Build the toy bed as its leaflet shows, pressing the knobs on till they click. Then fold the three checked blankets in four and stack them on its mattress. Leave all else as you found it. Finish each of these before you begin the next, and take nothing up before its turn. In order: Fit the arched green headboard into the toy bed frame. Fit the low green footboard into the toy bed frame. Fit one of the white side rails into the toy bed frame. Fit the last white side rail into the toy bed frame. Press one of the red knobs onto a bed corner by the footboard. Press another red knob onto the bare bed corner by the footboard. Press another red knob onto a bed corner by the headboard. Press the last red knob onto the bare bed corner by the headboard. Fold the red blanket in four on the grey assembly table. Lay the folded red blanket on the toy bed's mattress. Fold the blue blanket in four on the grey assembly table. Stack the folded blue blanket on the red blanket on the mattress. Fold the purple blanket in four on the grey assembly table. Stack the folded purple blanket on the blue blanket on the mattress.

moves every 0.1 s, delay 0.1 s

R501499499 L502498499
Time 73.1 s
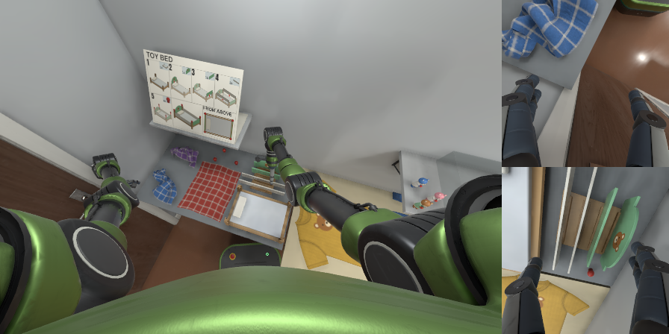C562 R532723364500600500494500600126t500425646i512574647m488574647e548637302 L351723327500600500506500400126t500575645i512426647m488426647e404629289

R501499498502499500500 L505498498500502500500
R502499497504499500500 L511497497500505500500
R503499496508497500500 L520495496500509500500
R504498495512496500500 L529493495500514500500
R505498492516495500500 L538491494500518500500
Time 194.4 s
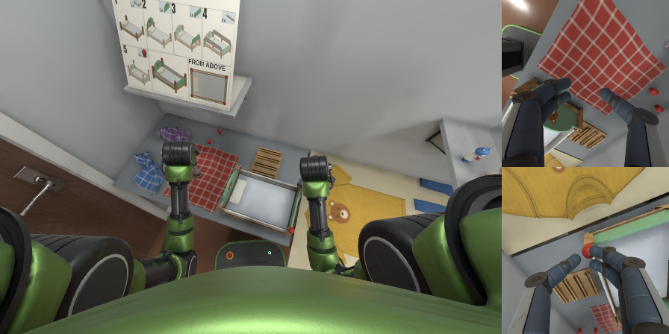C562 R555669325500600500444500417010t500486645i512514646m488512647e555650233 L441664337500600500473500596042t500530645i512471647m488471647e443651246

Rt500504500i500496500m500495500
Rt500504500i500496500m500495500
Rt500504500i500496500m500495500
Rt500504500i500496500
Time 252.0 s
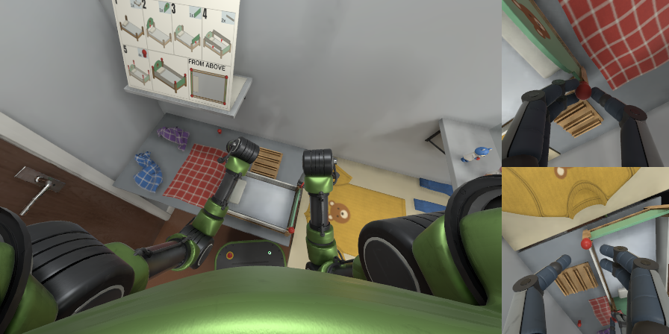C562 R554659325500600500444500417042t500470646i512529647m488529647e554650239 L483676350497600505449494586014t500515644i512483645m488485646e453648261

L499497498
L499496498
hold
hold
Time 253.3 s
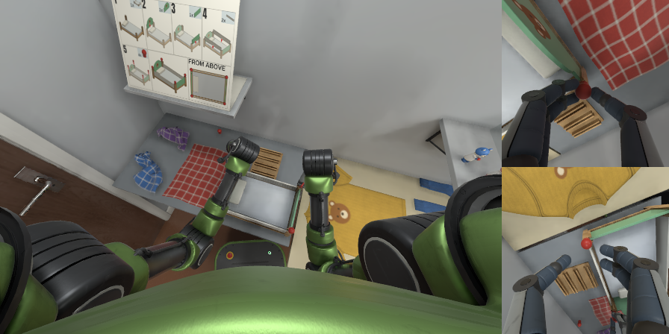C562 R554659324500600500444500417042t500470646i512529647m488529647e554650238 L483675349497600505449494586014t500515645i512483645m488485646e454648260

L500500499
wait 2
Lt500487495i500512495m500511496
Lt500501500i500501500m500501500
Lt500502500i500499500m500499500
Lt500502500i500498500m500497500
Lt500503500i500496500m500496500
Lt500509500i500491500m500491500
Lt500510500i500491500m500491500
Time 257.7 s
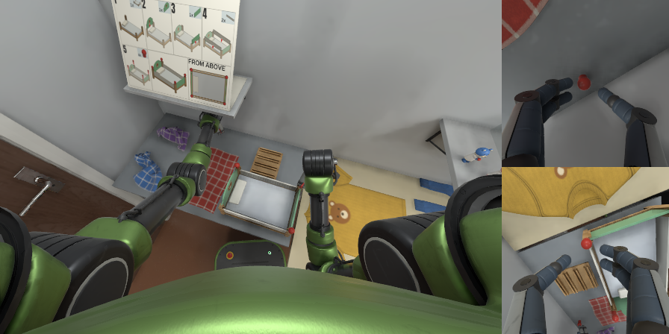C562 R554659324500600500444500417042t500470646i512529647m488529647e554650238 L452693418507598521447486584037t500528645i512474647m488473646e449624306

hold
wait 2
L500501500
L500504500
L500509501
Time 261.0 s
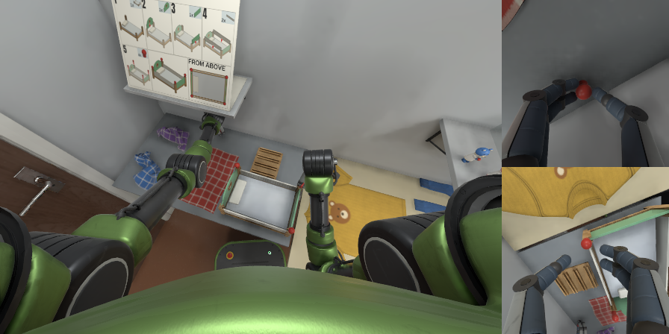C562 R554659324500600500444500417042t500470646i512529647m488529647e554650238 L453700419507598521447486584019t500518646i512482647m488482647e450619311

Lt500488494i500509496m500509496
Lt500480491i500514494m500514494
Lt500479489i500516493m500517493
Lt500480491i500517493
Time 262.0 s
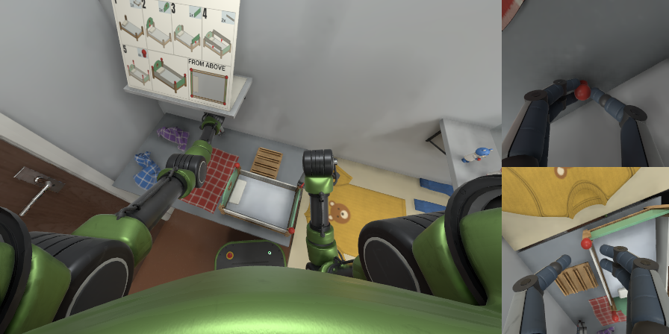C562 R554659324500600500444500417042t500470646i512529647m488529647e554650238 L453700419507598521447486584014t500515644i512484647m488483646e450619311

L497479485
L496478473500499500500
L495482459
L495487448
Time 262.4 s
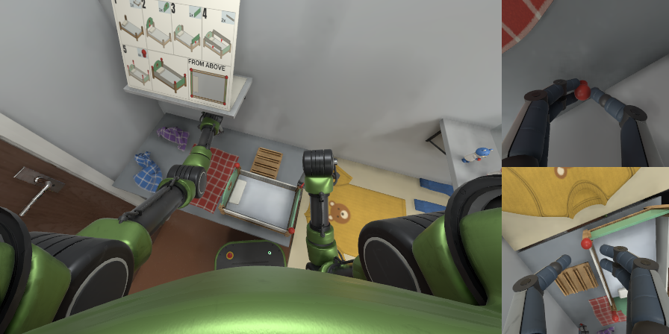C562 R554659324500600500444500417042t500470646i512529647m488529647e554650238 L452694415507597521447486584014t500515644i512484647m488483646e449626305

L495492441500499500500
L495494438
L494495438500499500500
L494495438
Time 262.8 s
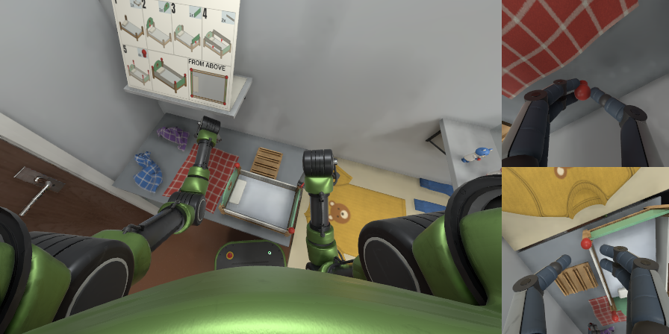C562 R554659324500600500444500417042t500470646i512529647m488529647e554650238 L450692398507597521446485583014t500515644i512484647m488483646e448639287

L494495438499499500500
L495495438499498499500
L496493438
L498490438500497499500
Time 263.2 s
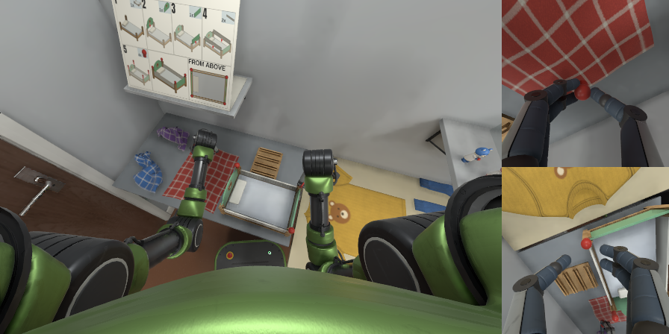C562 R554659324500600500444500417042t500470646i512529647m488529647e554650238 L449691379507597521445486582014t500515644i512484647m488483646e446647269

L502485440500496499500
L505480442499495499500t500483493i500518492
L508477443499494498500
L509476443499494498500
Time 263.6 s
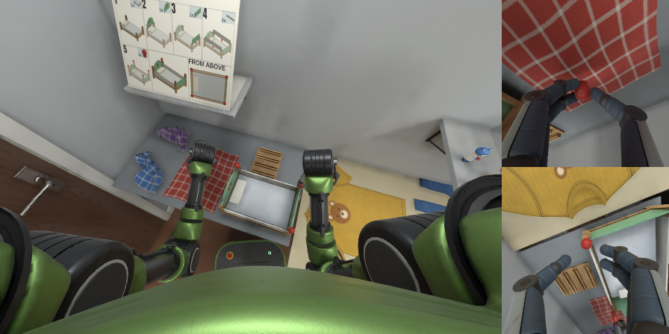C562 R554659325500600500444500417042t500470646i512529647m488529647e554650238 L449686361507597522442486580014t500515644i512484646m488483646e444650252

L509476443499494497500
L509475443499494498500
L510475443499494497500
L510475443499494498500
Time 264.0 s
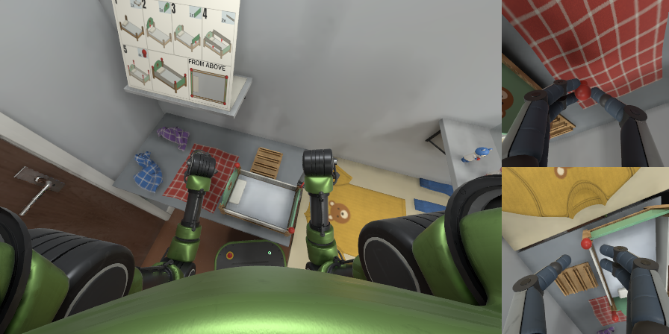C562 R554659325500600500444500417042t500470646i512529647m488529647e554650238 L452679344508597522436488576014t500515644i512484646m488484646e442651239

L510475444500494497500
L510475444500494498500
L512478444500494498500
L515481444499494498500
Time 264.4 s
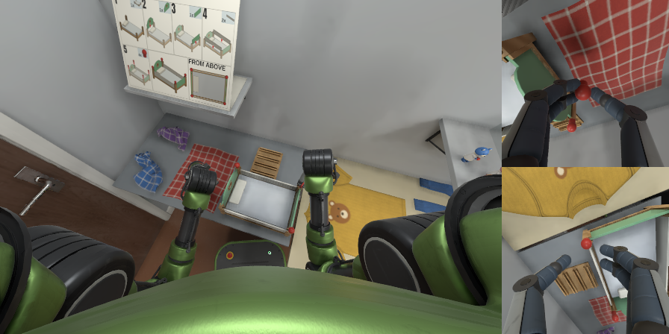C562 R554659325500600500444500417042t500470646i512529647m488529647e554650239 L455671327509597523431490572014t500515644i512485646m488484646e438650226

L519487444499494498500
L523493445500494498500
L524498451500495498500
L521502458500496498500
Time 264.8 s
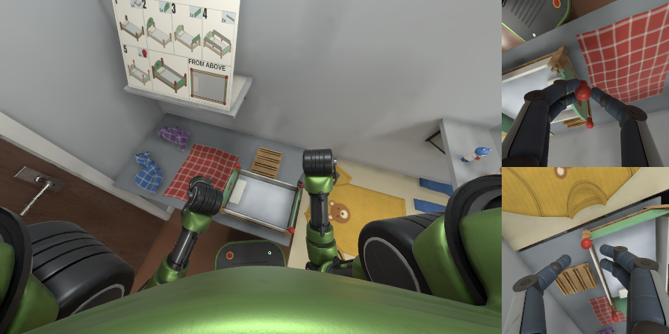C562 R554659325500600500444500417042t500470646i512529647m488529647e554650239 L461667310509597523426491567014t500515644i512485646m488484646e429647217

L515508472
L508513484
L504512493
hold
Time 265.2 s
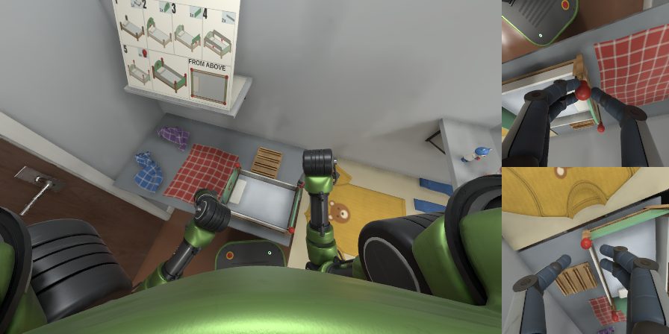C562 R554659325500600500444500417042t500470646i512529647m488529647e554650239 L466670301510597523424492565014t500515644i512485646m488484646e420644215

hold
L500501499
hold
hold
hold
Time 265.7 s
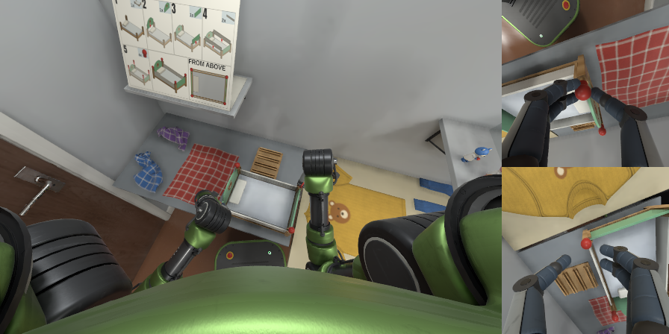C562 R554659325500600500444500417042t500470646i512529647m488529647e554650239 L466671301510597523424492565014t500515644i512485646m488484646e419644215

hold
L501501500
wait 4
L500500500
L500501500501500500500
L500502500
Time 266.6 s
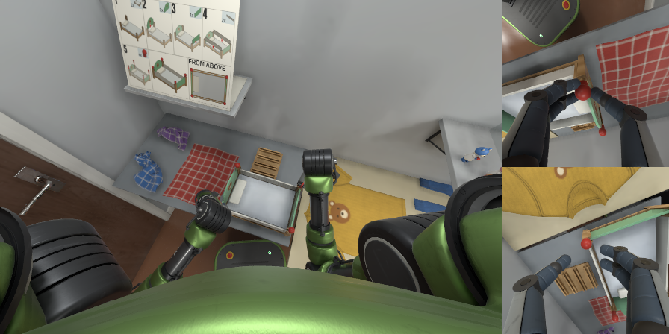C562 R554659325500600500444500417042t500470646i512529647m488529647e554650239 L466671301510597523424492565014t500515644i512485646m488484646e419644215

L500504500
L500505500
L500506499
L500506499
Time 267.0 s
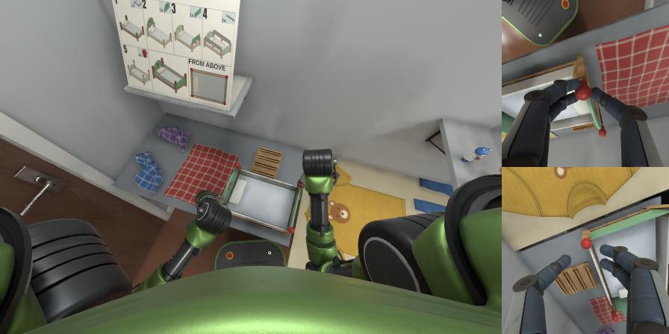C562 R554659325500600500444500417042t500470646i512529647m488529647e554650239 L466672302510597524424492565014t500515644i512485646m488484646e419644215

L500506499
L500505499
L500505499
hold
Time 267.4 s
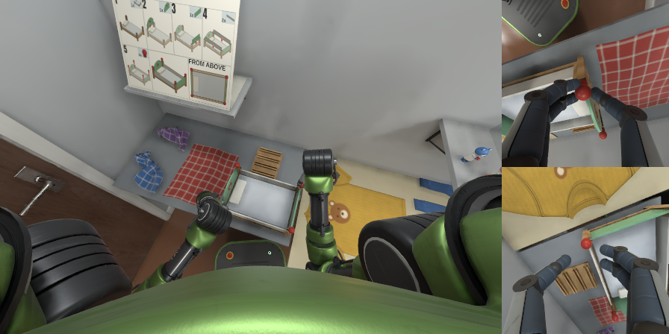C562 R554659325500600500444500417042t500470646i512529647m488529647e554650239 L466674302510597524424492565014t500515644i512485646m488484646e418643214

hold
hold
hold
L500500499t500480491i500519491m500519491
L500501498t500478490i500521491m500521491
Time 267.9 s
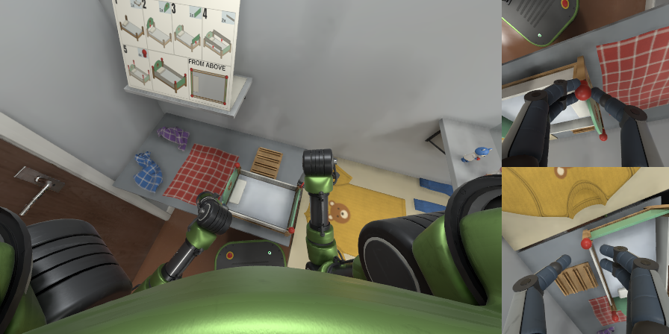C562 R554659325500600500444500417042t500470646i512529647m488529647e554650239 L466675302510597524424492565014t500515644i512485646m488484646e418643214

Lt500480491i500519492m500519492
L500502498t500485494i500515494m500515494
L500503498t500482493i500517493m500517493
Lt500479491i500519492m500519492
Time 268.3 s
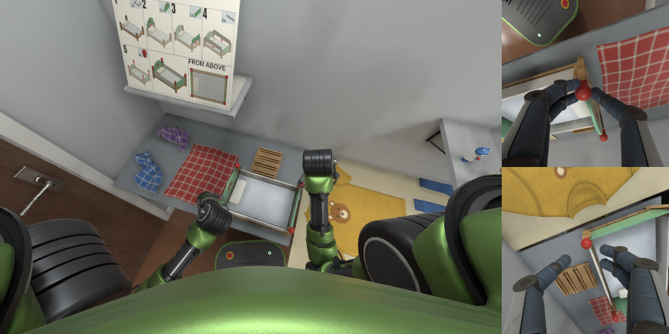C562 R554659325500600500444500417042t500470646i512529647m488529647e554650239 L466676301510597524424492565014t500515645i512485646m488484646e418643214

L500504499t500477489i500521491m500521491
L500505499
hold
hold
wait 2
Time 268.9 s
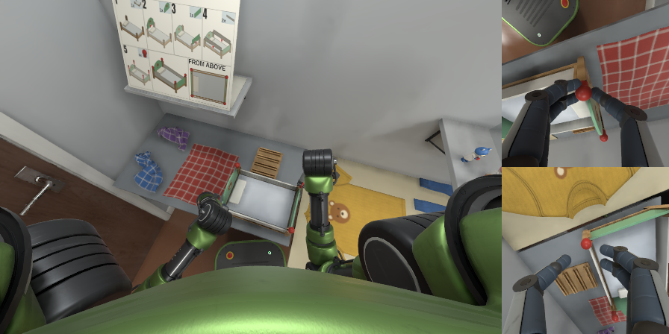C562 R554659325500600500444500417042t500470646i512529647m488529647e554650239 L466676302510596524424492565013t500515644i512486646m488485646e418643214

L499505498
L499506498
hold
R500499499 L499505498499500500500
L499505498
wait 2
L499504498
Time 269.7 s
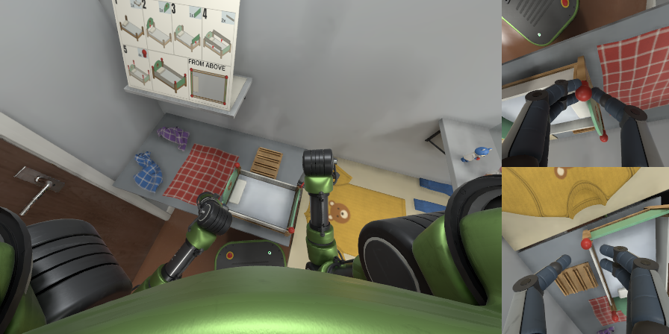C562 R554659325500600500444500417042t500470646i512529647m488529647e554650239 L466676302511596524424492565013t500515644i512486646m488485645e418643214

L499502498
L499500498
L499498498
L499496498
hold
L499496499
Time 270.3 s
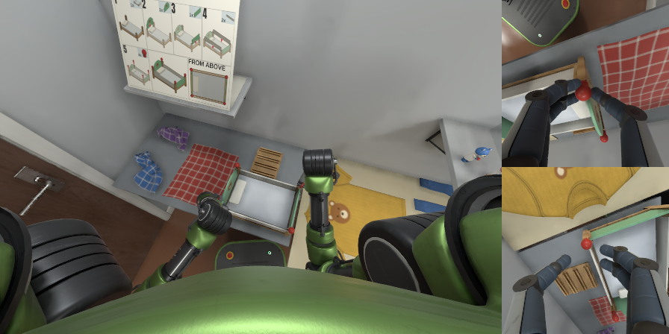C562 R554659325500600500444500417042t500470646i512529647m488529647e554650238 L466676301511597523424492565013t500515644i512486646m488485646e418643214

L500496499
hold
hold
hold
L500499499
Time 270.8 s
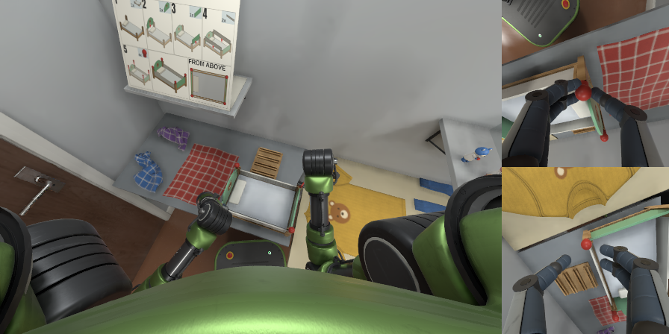C562 R554659325500600500444500417042t500470646i512529647m488529647e554650239 L466675301511597524424492565013t500515644i512486646m488485646e418643214

hold
L500501499
hold
hold
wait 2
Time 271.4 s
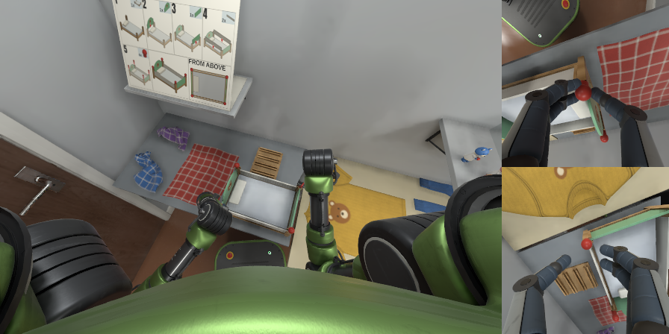C562 R555659325500600500444500417042t500470646i512529647m488529647e554650239 L466676301511597524424492565014t500516645i512485646m488484646e418643214

Lt500488495i500511495m500511496
Lt500499500i500501500m500501500
Lt500502500i500499500m500499500
Lt500502500i500497500m500497500
L500500500t500503500i500497500m500496500
Lt500508500i500492500m500492500
Lt500511500i500488499m500489500
Lt500508500m500492500
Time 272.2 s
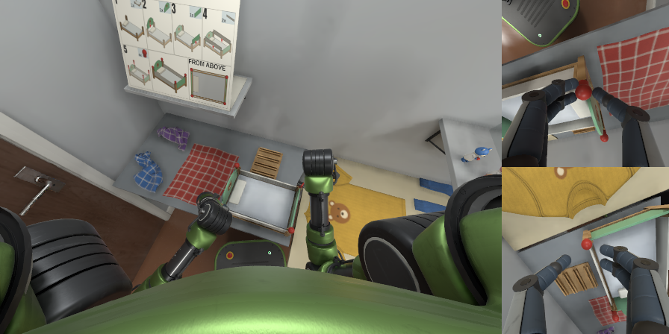C562 R555659325500600500444500417042t500470646i512529647m488529647e554650239 L466676302511597524424492565023t500520645i512481647m488480646e418643214

L500500499i500495500
hold
Lt500501500
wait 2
R500497499 L500497499
R500491499e500491499 L500491499e500491500
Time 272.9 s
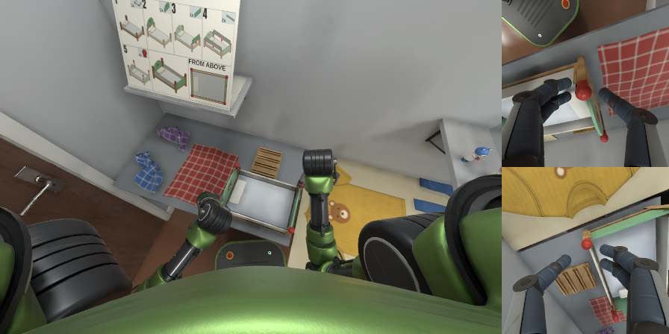C562 R555659325500600500444500417042t500470646i512529647m488529647e554650239 L466676301511597524424492565040t500529645i512472646m488472646e418643214

R500481499e500482499 L500481499e500482500
R500473500e500474500 L500473500e500474500
R500469499e500471500 L500469499e500471500
R500471499e500470499 L500470499e500470500
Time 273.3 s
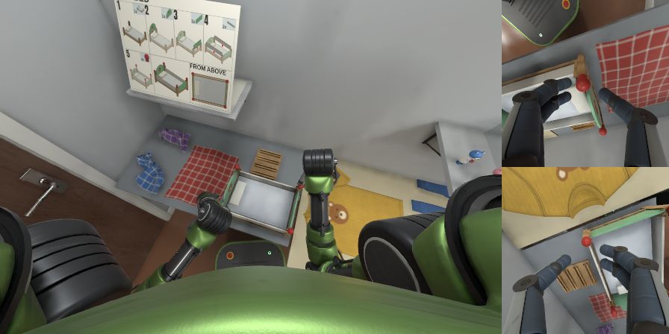C561 R557662329500600500445500416042t500470646i512529647m488529647e558655243 L469678305510597524424492564040t500529645i512472646m488472646e422647217

R500477499e500475498 L500477499e499475500
hold
hold
hold
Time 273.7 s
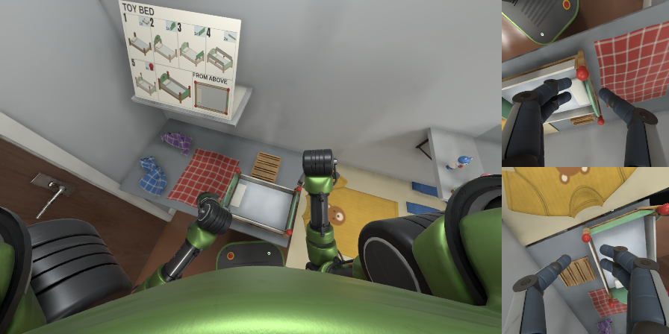C561 R553660325500600500444500417042t500470646i512529647m488529647e552651239 L464677302511597524425492565040t500529645i512472646m488472646e416644214

hold
L502499502501498498500
L504498504502496495500
L507498507504492492500
L509498509505490489500
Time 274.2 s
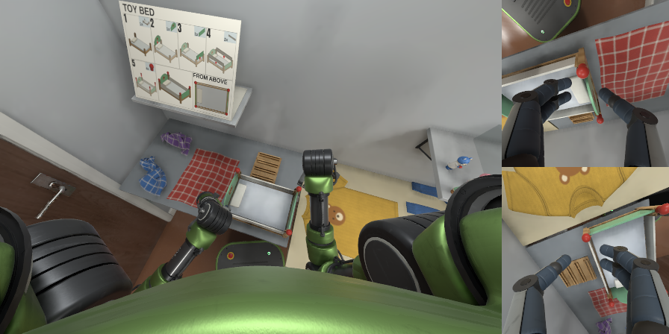C561 R552660325500600500444500417042t500470646i512529647m488529647e552651239 L465677303513596525423494563040t500529645i512472646m488472646e416644214

L511497512506487486500
L512496514506485484500
L512495515506484483500
L512494516507483482500
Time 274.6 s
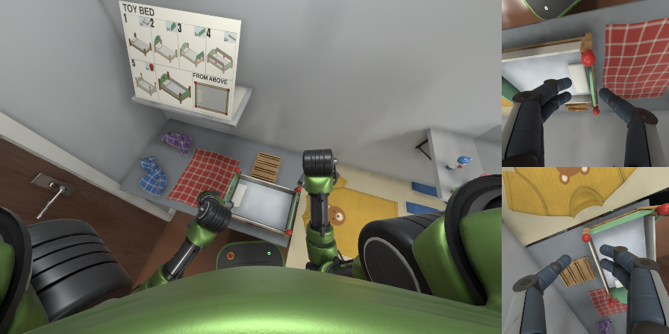C561 R552660325500600500444500417042t500470646i512529647m488529647e552651239 L468676307522592533415502552040t500529645i512472646m488472646e418645214

L511494516507483482500
L510493517507483482500
L508493517506483483500
L507492517506483483500
